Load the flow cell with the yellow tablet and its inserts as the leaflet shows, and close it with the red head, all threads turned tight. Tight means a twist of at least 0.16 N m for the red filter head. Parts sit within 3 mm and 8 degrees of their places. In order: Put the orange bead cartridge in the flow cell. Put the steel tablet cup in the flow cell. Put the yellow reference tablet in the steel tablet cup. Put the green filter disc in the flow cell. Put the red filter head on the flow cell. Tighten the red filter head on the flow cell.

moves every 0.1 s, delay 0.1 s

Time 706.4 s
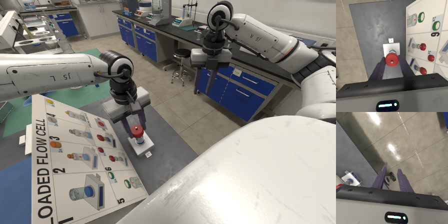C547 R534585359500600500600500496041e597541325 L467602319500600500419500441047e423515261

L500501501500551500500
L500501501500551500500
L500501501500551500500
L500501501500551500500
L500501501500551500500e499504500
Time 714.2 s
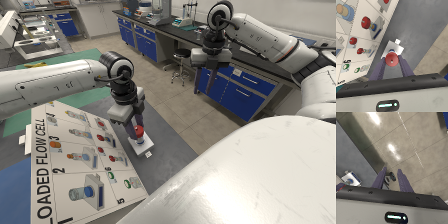C547 R534585359500600500600500496041e597541325 L467602319500600500539500592046e419526262

L500500501500553500500
L500500501500553500500
L500500501500553500500
L500500501500553500500
L500500501500553500500e500500500
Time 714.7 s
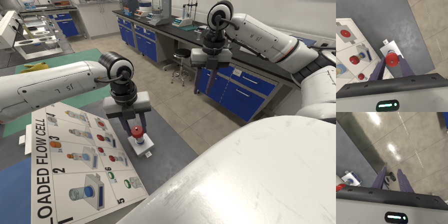C547 R534585359500600500600500496041e597541325 L467602319500600500599500515046e419529262

L500500501500541500500
L500500501500519500500
hold
hold
L500500501500500500511
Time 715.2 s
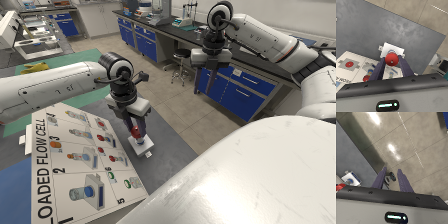C547 R534585359500600500600500496041e597541325 L467603319500600500591500459046e418529262

hold
hold
hold
L501500499500496500500
L500500499500477500500
L500500500500457500500
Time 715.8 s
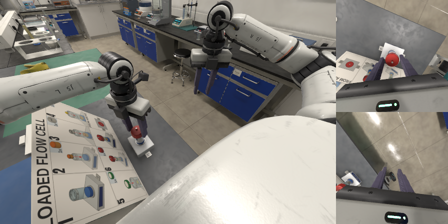C547 R534585359500600500600500496041e597541325 L467603319500600500592500461057e419529262

L500500500500449500500
L500500500500447500500
L500500500500447500500
L500500500500447500500
L500500500500447499500
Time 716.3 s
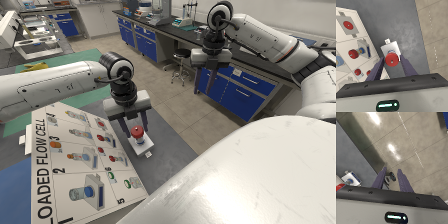C547 R534585359500600500600500496041e597541325 L467603319500600500587500550057e419527262

L500500500500447499500
L500500500500447500500e502493500
L500500500500448500500
L500500500500448500500
L500500500500447500500
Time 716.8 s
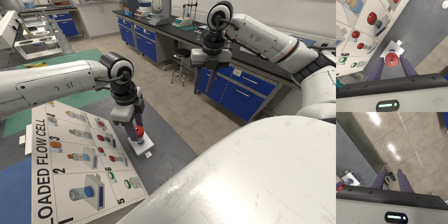C547 R534585359500600500600500496041e597541325 L467603319500600500504500600057e420525262

L500500500500447500500
L500500500500447500500
L500499500500447500500e502492499
L500500500500447500500
L500500500500448500500
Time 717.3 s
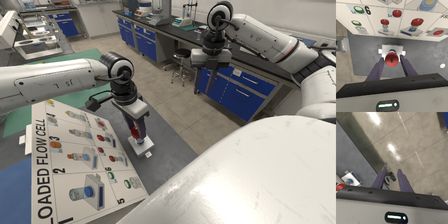C547 R534585359500600500600500496041e597541325 L467603319500600500417500555057e421522262

L500500500501448500500
L500500500500447500500
L500500500500447500500e505489499
L500500500500447500500
L500500500500451500500
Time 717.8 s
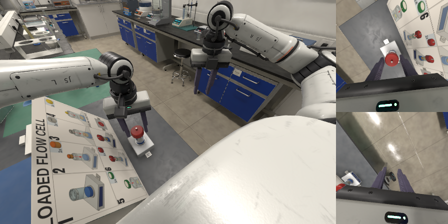C547 R534585359500600500600500496041e597541325 L467603319500600500409500459057e422517261

L500500500500470500500
L500499500500490500500
hold
L500500500500500500483
hold
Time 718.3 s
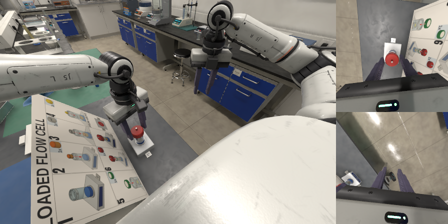C547 R534585359500600500600500496041e597541325 L467602319500600500438500422057e423515261

hold
hold
hold
hold
L500500500500504500500
L500500500500523500500
